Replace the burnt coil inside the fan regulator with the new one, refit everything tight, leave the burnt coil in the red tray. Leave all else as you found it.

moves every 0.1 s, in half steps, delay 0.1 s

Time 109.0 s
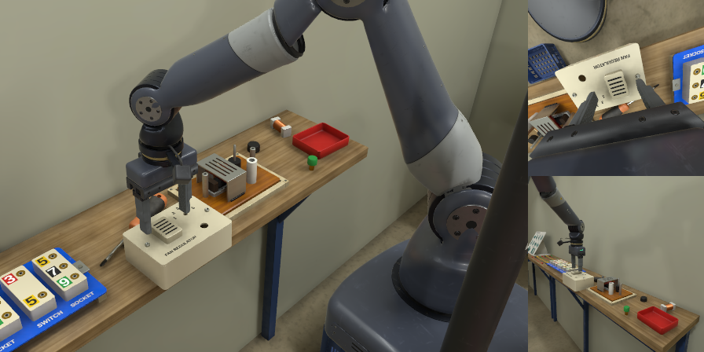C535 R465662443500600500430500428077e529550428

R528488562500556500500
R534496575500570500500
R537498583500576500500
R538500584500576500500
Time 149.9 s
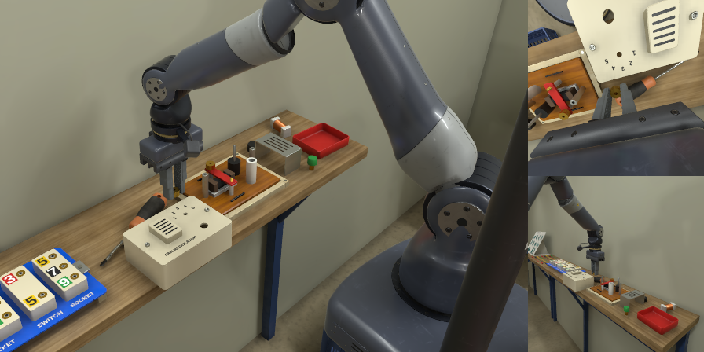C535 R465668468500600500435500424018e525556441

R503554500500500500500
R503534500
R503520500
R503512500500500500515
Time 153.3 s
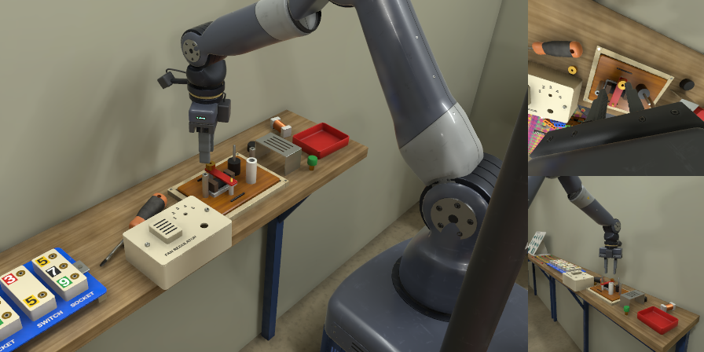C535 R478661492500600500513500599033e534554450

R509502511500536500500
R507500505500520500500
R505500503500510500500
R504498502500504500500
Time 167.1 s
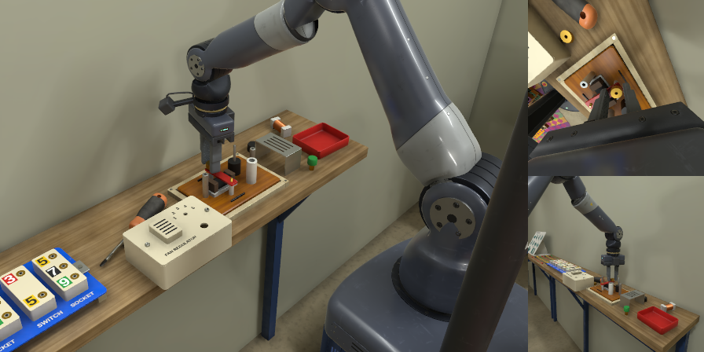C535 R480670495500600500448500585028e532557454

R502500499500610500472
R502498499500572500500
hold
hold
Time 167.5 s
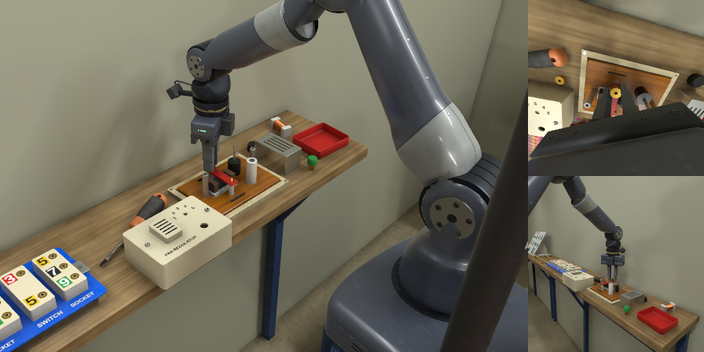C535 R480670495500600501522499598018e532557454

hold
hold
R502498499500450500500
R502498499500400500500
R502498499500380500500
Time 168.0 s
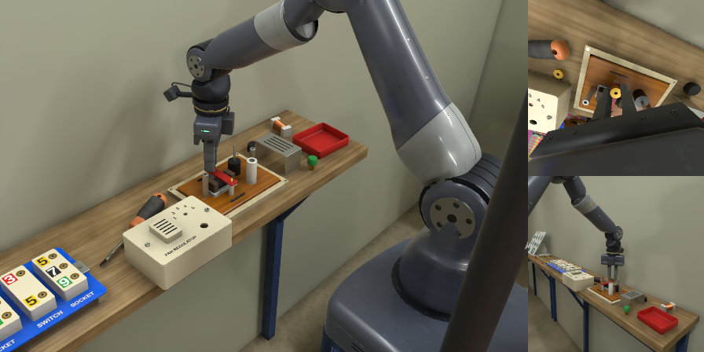C535 R480670495500600500497500600018e532557454

R502498499500380500500
R503498500503380500500
R503498500503378500500
R502498499503380500500
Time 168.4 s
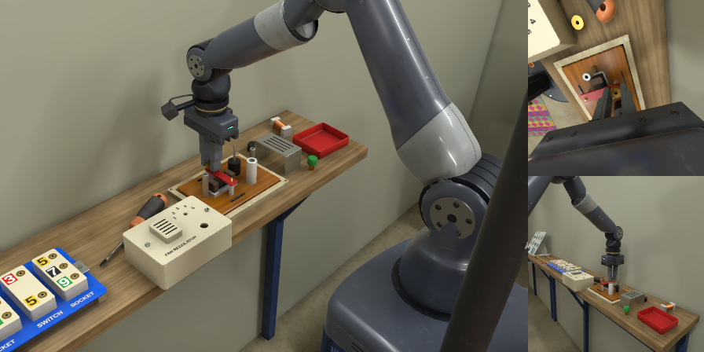C535 R480670495500600500420500561018e532557454

R502498499500380500500
R502498499500380500500
R502498499501378502500
R502498499501380502500
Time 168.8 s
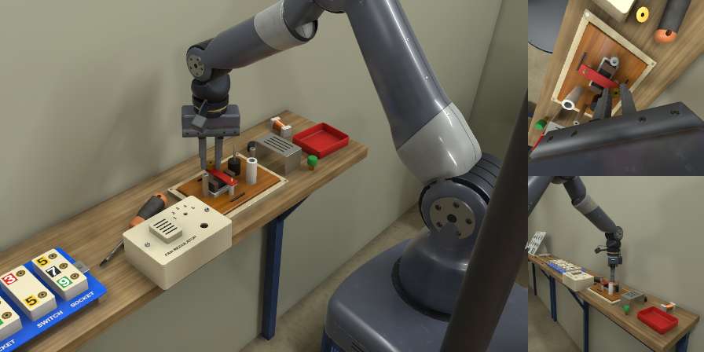C535 R480670495500600500403500476017e532557454

R502498499503378500500
R502498499503382500500
R503498500500380500500
R503498500502380499500
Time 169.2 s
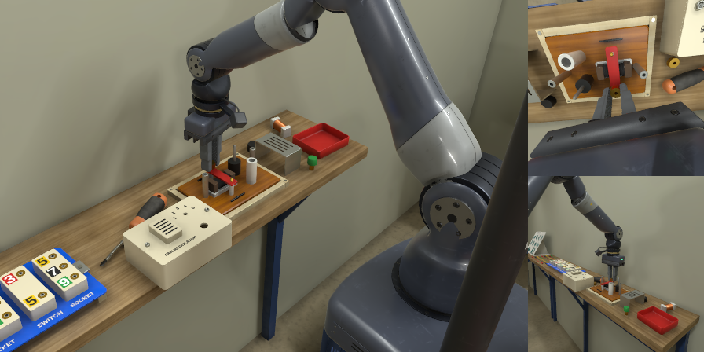C535 R480670495500600500459500409017e532557454

R503498500502382499500
R503498500503380500500
R503498500503380500500
R503498500503380500500
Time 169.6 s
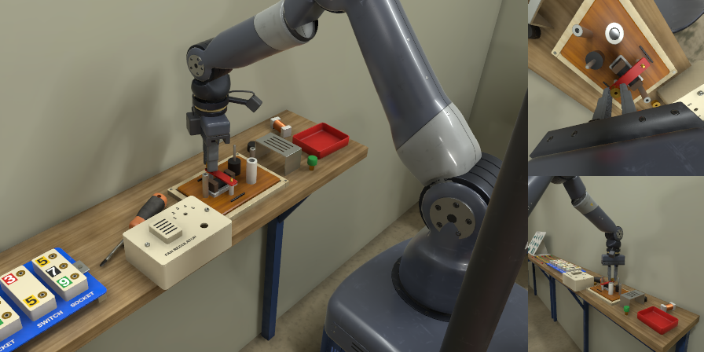C535 R480670495500600500535500406017e532557454

R503498500503378500500
R503498500503378500500
R503498500503380500500
R503498500503380500500
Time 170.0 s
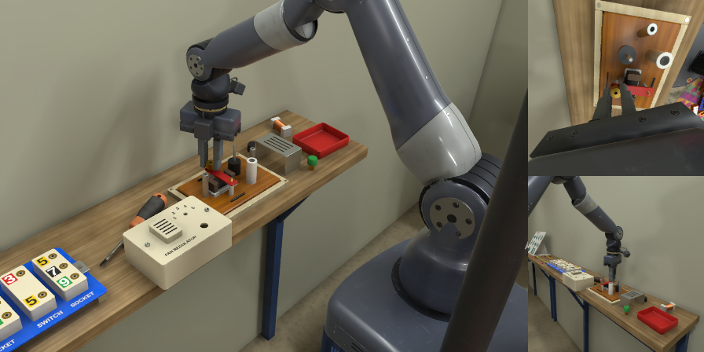C535 R480670495500600499595500470017e532557454

R503498500503390500510
R503498500501430502500
R502498499501474502500
hold
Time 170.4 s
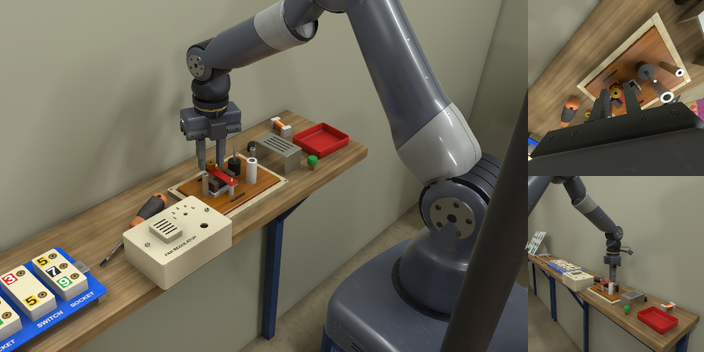C535 R480670495500600500590500543027e532557454

hold
hold
R503498500498550501500
R503498500498600501500
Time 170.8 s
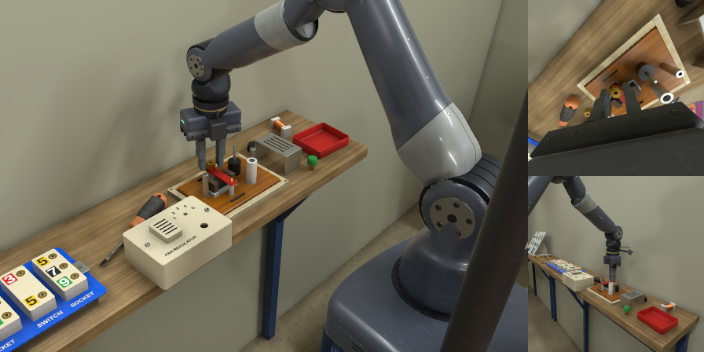C535 R480670495500600500592500540027e532557454

R503498500500618500500
R502500499499620498500
R502500499497622500500
R502498499498622501500
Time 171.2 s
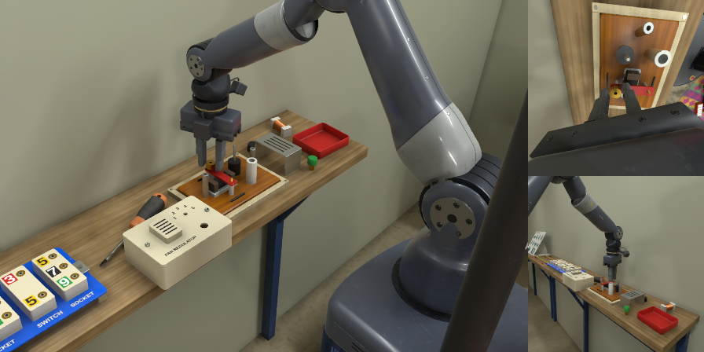C535 R480670495500600500589500455027e532557454

R502498499500620500500
R502498499500620500500
R503498500498618501500
R503498500498618501500
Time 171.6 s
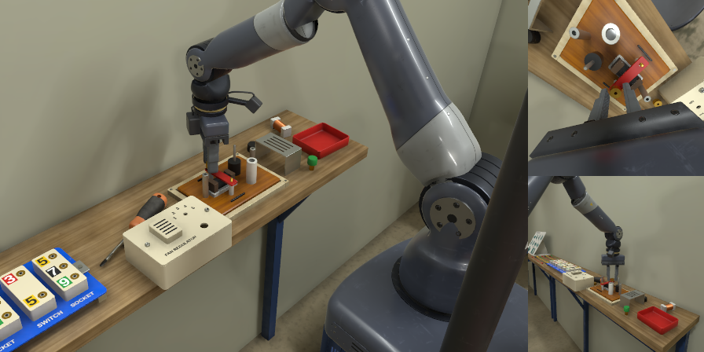C535 R480670495500600500520500402027e532557454

R503498500498620501500
R502500499498620501500
R502498499497620500500
R502498499497618500500
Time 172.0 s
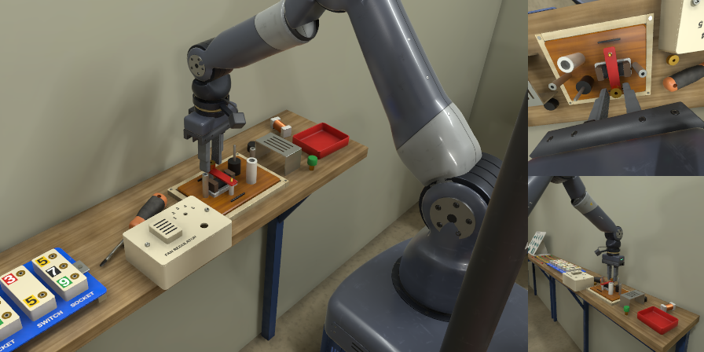C535 R480670495500600500436500423027e532557454

R503498500500618500500
R503500500500622500500
R502498499498620501500
R502498499498622501500
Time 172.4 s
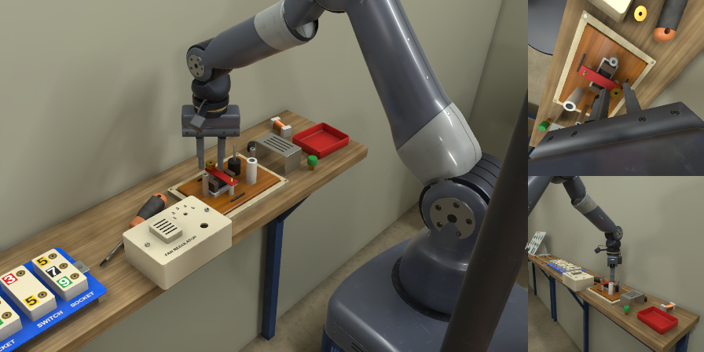C535 R480670495500600500400500501027e532557454

R503498500498622501500
R503500500500620500500
R503498500500620500500
R502498499498618501500
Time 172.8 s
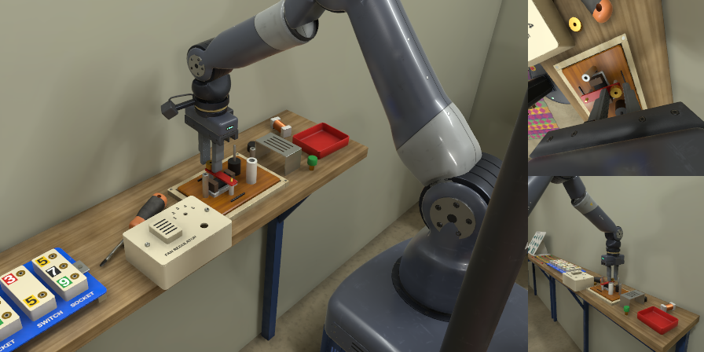C535 R480670495500600501439500579027e532557454

R502498499498622501500
R502500499498612501473
R502498499500572500500
hold
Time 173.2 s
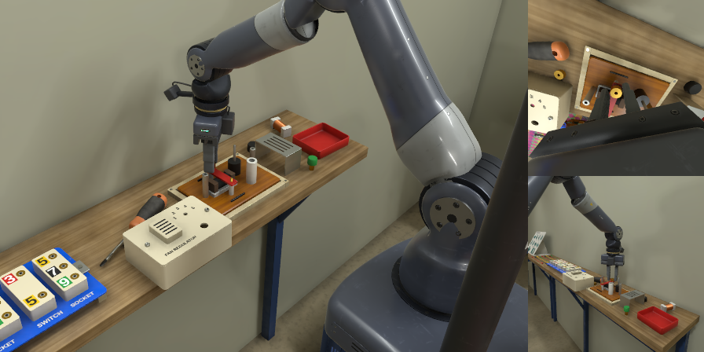C535 R480670495500600500517500599021e532557454

hold
R502498499500500500500
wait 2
R503498500500450500500
R503498500500400500500
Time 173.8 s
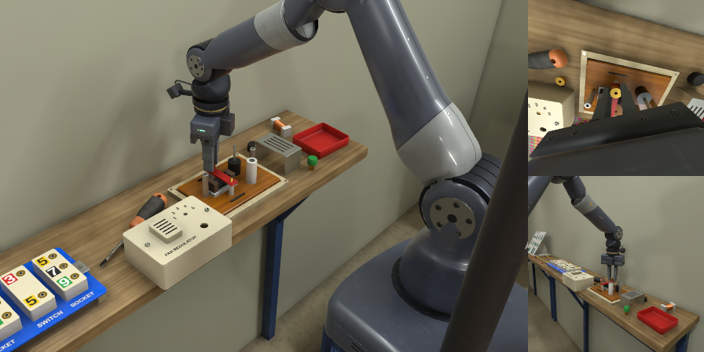C535 R480670495500600500517500598019e532557454

R502498499500382500500
R502498499502380499500
R502498499503380500500
R502498499501380502500
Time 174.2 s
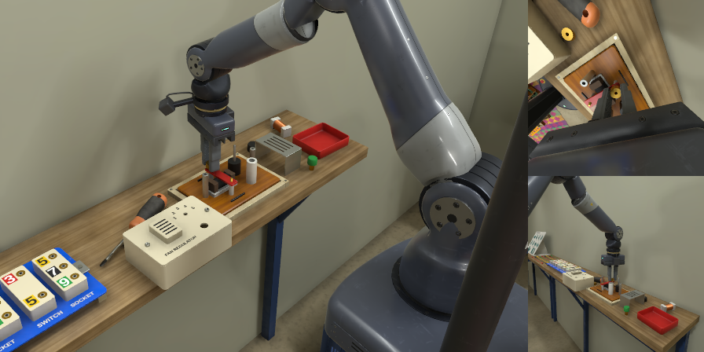C535 R480670495500600500436500577019e532557454

R502498499501380502500
R502498499501380502500
R502498499501378502500
R503498500503380500500
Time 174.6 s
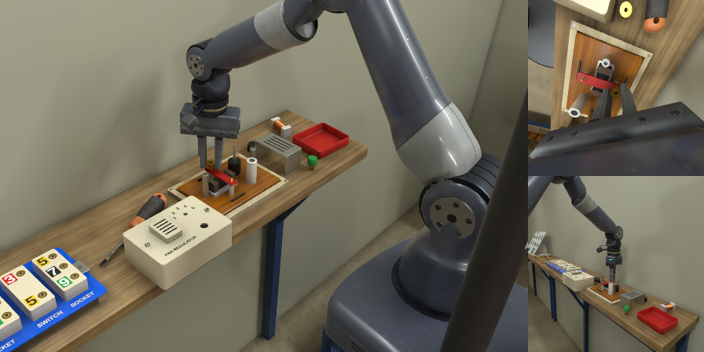C535 R480670495500600500400500497019e532557454

R503498500501380502500
R502498499501380502500
R502498499501380502500
R502498499501378502500
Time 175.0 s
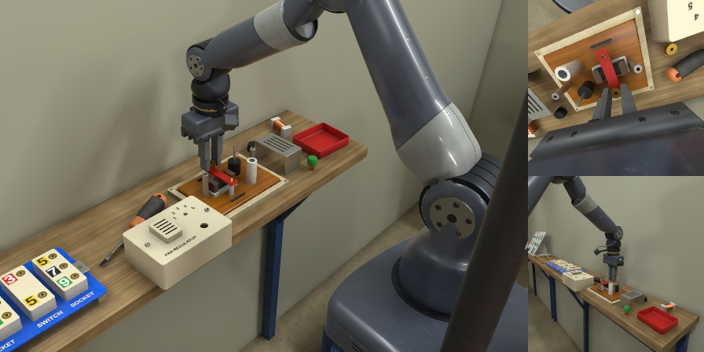C535 R480670495500600500440500420019e532557454

R502498499503380500500
R503498500503380500500
R503498500501380502500
R503498500503382500500
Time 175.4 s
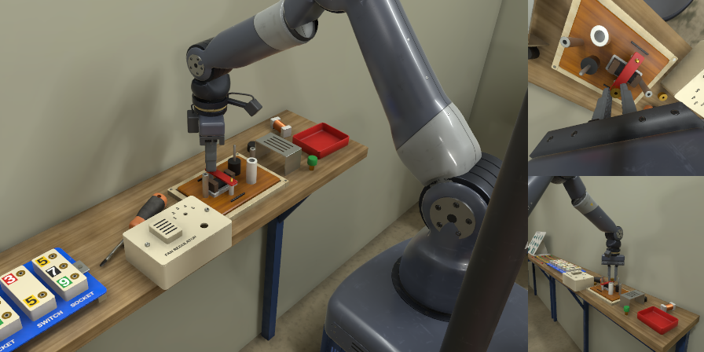C535 R480670495500600500525500403019e532557454

R503498500503382500500
R502498499503380500500
R502498499503378500500
R502498499501380502500
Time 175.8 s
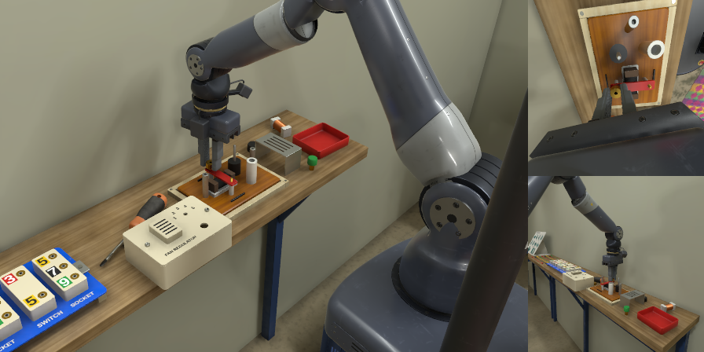C535 R480669495500600500591500459019e532557454

R503498500501380502500
R503498500501386502510
R503498500501430502509
R502498499501474502500
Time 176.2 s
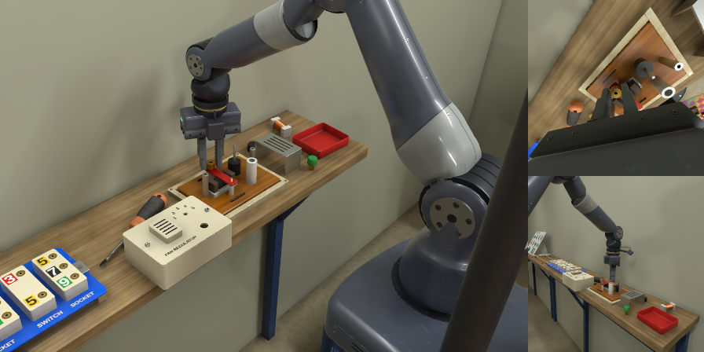C535 R480669495500600500592500539026e532557454

hold
hold
R503498500
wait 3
R502498499500548500500
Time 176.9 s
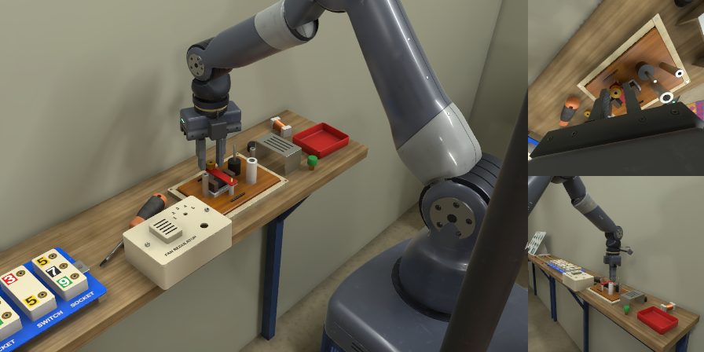C535 R480669495500600500590500543028e532557454

R502498499498598501500
R502498499498620501500
R503500500500620500500
R503500500499620498500
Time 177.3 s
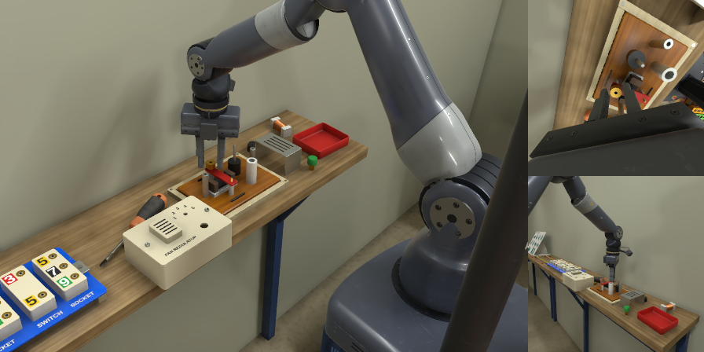C535 R480669495500600500599500486028e532557454

R502498499497622500500
R502498499498620501500
R503498500500620500500
R503498500500620500500
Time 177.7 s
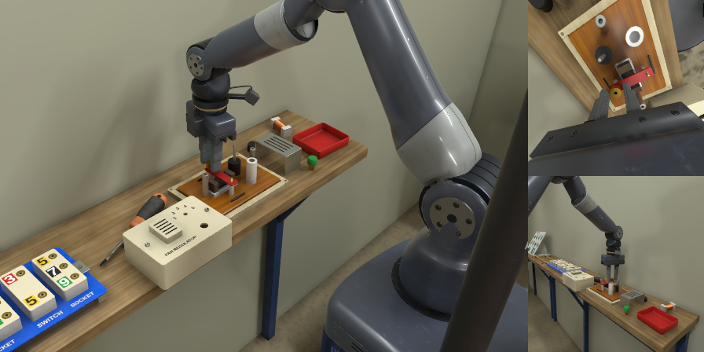C535 R480669495500600500561500421028e532557454

R502498499498620501500
R502498499498618501500
R503500500498620501500
R503500500498622501500
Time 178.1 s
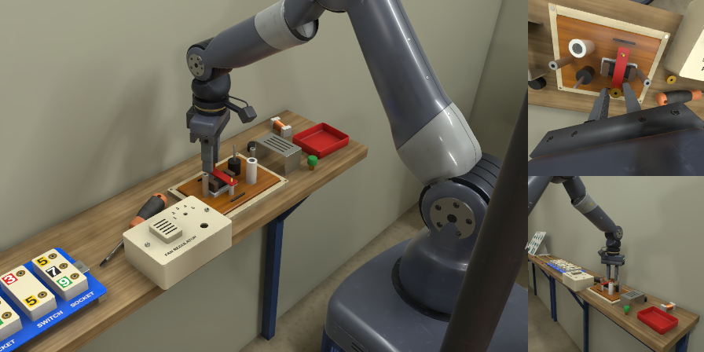C535 R480669495500600500476500403028e532557454

R503498500498622501500
R502498499499620498500
R502498499497618500500
R502500499498620501500
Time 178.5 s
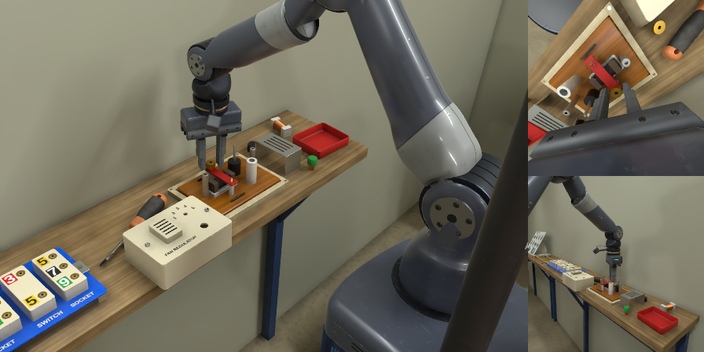C535 R480669495500600500405500469028e532557454

R503498500500620500500
R502498499500620500500
R502498499498620501500
R503498500498622501500
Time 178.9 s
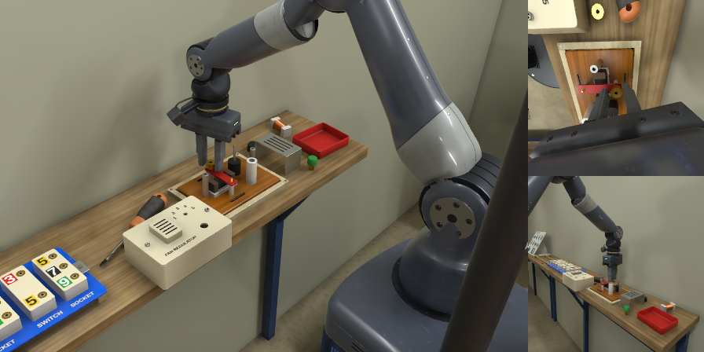C535 R480669495500600500416500554028e532557454

R503498500500620500500
R502498499500620500500
R502498499498612501472
R503498500498570501500
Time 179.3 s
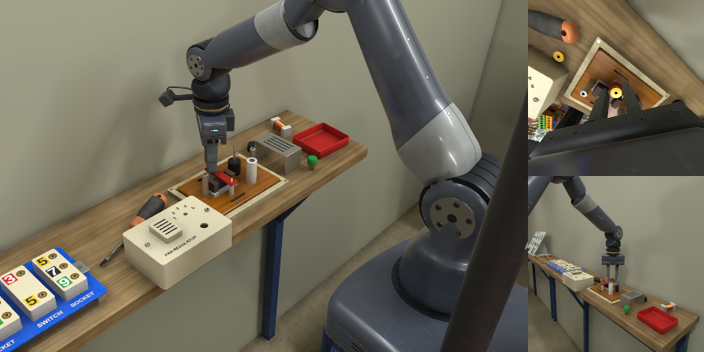C535 R480669495500600500490500600028e532557454

R503498500500526500500
hold
hold
hold
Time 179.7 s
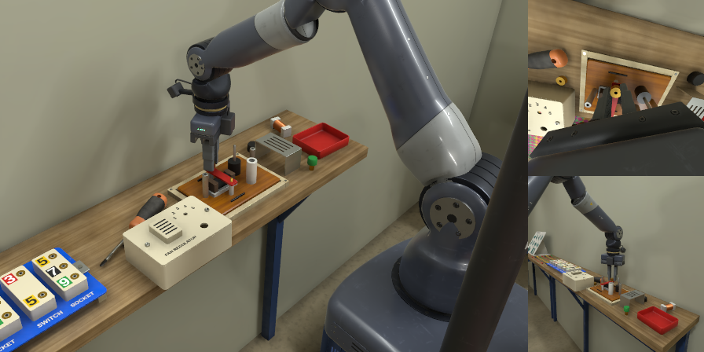C535 R480669495500600500522500598018e532557454

R502500499500452500500
R502500499500404500500
R502500499500386500500
R502500499501384502500
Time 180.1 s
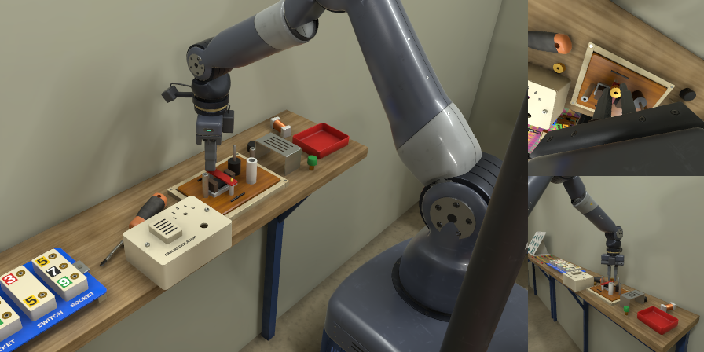C535 R480669495500600500488500599018e532557454

R502500499501386502500
R502500499503386500500
R502500499503386500500
R502500499503384500500
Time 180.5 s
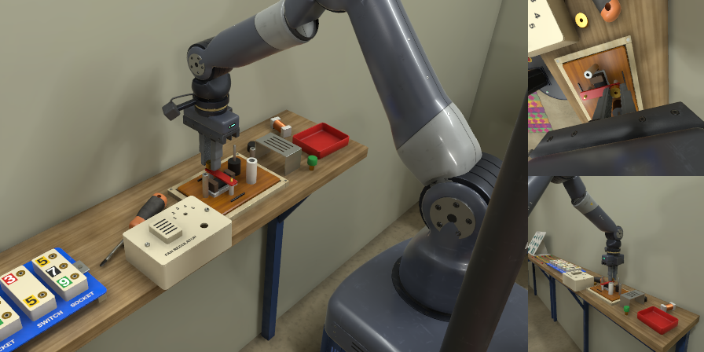C535 R480669495500600500424500565017e532557454

R502500499500384500500
R502500499500386500500
R502500499501386502500
R502500499503386500500
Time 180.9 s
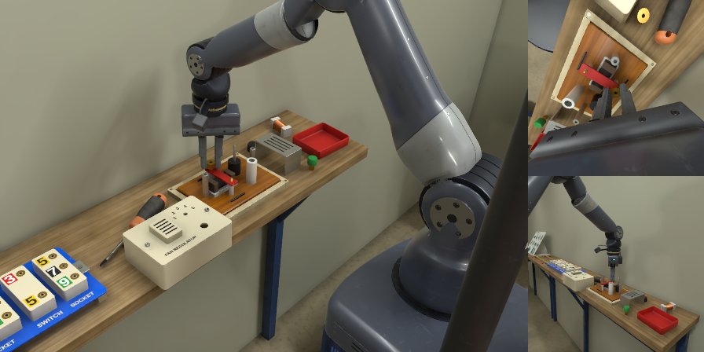C535 R480669495500600500403500474017e532557454

R502500499503386500500
R502500499500386500500
R504500499500386500500
R504500499503386500500
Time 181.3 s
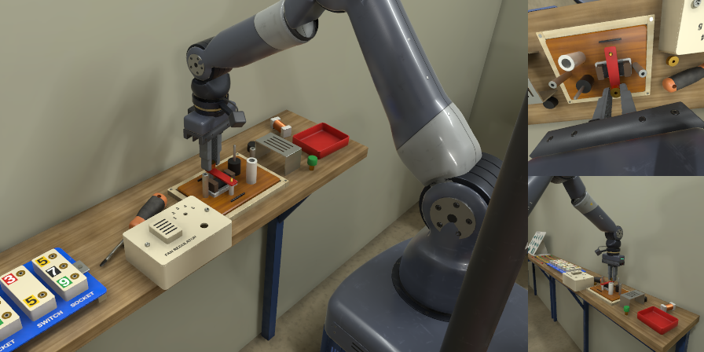C535 R480669495500600500447500415017e532557454

R503500500503384500500
R503500500502384499500
R503500500502386499500
R503500500503384500500
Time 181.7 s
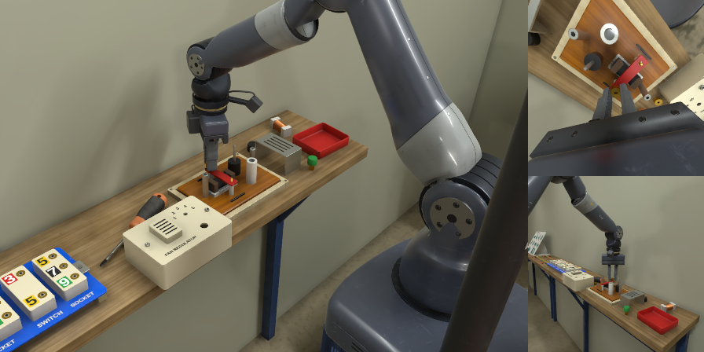C535 R480669495500600500528500404017e532557454

R503500500503386500500
R503500500503386500500
R503500500503386500500
R503500500503386500500
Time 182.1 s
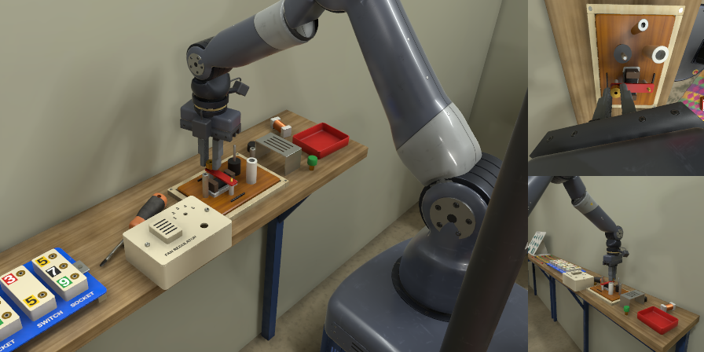C535 R480669495500600499595500469017e532557454

R503500500503386500500
R502498499501392502500
R502498499500432500500
R503496500
